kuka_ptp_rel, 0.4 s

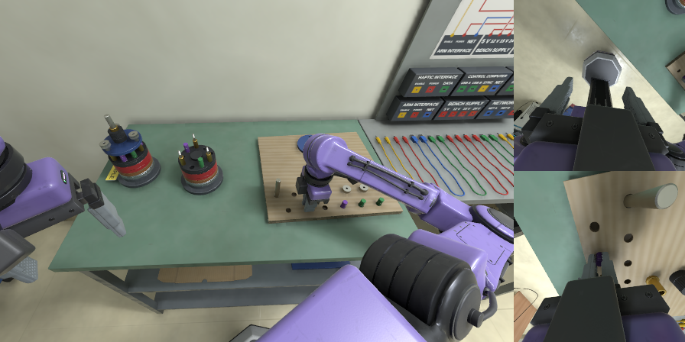R joints 146 116 33 138 -62 -129 15, 323 -367 41, 0 0 -100, 88 -47 0, 13. L joints 147 36 71 114 103 108 -145, 349 85 306, 0 0 -100, 0 -100 0, 94. Torso joints 678. Base. Head -34 49. Camera 115 -44 591, 55 -37 -75, -57 -83 0

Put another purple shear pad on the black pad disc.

R: PTP_REL {A1 1.40, A2 -11.98, A3 5.78, A4 -1.38, A5 11.89, A6 1.61, A7 6.53}
R: GRIP(6.8)
L: PTP_REL {A1 -0.04, A2 0.01, A3 -0.05, A4 -0.04, A5 -0.03, A6 -0.01, A7 -0.06}
